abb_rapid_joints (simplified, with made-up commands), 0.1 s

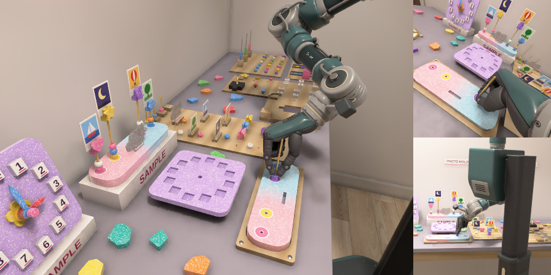R joints 43 44 -95 125 -2 -85 121, 399 -67 868, 15 22 -96, 91 -41 5, 0, tips 16 37 124, 16 53 124, 6 45 63, -10 43 56, -22 42 51. Torso joints 802. Base. Camera 669 381 1255, -20 -83 -52, -97 23 1
MoveAbsJ [43.5,44.4,-94.9,125.2,-1.9,-85.3,121.2], v10, fine, tool0;
g_MoveTo 0.0;
Set_thumb [15.7,37.5,123.6];
Set_index [16.5,53.4,124.5];
Set_middle [6.5,44.9,63.0];
Set_ring [-9.9,42.6,56.1];
Set_little [-22.0,41.9,51.0];
Set_torso [801.6];
Set_base [0.0,0.0,0.0];

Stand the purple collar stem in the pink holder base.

MoveAbsJ [43.7,45.3,-94.6,126.2,-1.4,-85.4,120.9], v40, fine, tool0;
Set_thumb [15.7,35.5,123.6];
Set_index [16.5,55.4,124.5];
Set_middle [6.4,45.0,62.9];
Set_ring [-10.0,42.8,56.1];
Set_little [-21.6,41.9,50.9];
Set_base [0.1,0.1,0.0];
